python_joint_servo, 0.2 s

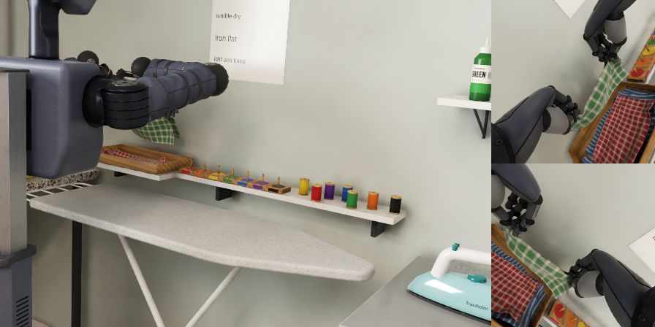R joints 100 15 -92 89 -134 80 -102, 656 0 1169, 30 -6 -95, 95 -2 30, 0, tips 18 50 120, 22 60 127, 4 50 123, -13 50 122, -28 51 110. L joints 76 39 -54 86 68 -62 -1, 687 166 1170, 30 -6 -95, -74 61 -27, 0, tips 16 -50 120, 24 -57 126, 5 -53 124, -13 -49 122, -28 -52 110. Torso joints 758. Base. Camera -1102 -988 1403, 92 35 -19, 37 -93 7
right.servo_j([1.753, 0.267, -1.610, 1.546, -2.337, 1.398, -1.773])
right.gripper.move(0.000)
right.move_thumb(0.018, 0.050, 0.120)
right.move_index(0.022, 0.060, 0.127)
right.move_middle(0.004, 0.050, 0.123)
right.move_ring(-0.013, 0.050, 0.122)
right.move_little(-0.028, 0.051, 0.110)
left.servo_j([1.319, 0.681, -0.950, 1.498, 1.179, -1.084, -0.014])
left.gripper.move(0.000)
left.move_thumb(0.016, -0.050, 0.120)
left.move_index(0.024, -0.057, 0.126)
left.move_middle(0.005, -0.053, 0.124)
left.move_ring(-0.013, -0.049, 0.122)
left.move_little(-0.028, -0.052, 0.110)
torso.move(0.758)
base.move(0.000, 0.000, 0.000)

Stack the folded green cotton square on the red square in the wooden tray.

right.servo_j([1.741, 0.238, -1.633, 1.479, -2.386, 1.321, -1.811])
right.move_thumb(0.021, 0.078, 0.102)
right.move_index(0.019, 0.032, 0.114)
right.move_middle(0.005, 0.044, 0.120)
left.servo_j([1.302, 0.669, -0.942, 1.443, 1.156, -1.019, -0.053])
left.move_thumb(0.020, -0.078, 0.102)
left.move_index(0.020, -0.034, 0.114)
left.move_middle(0.005, -0.044, 0.119)
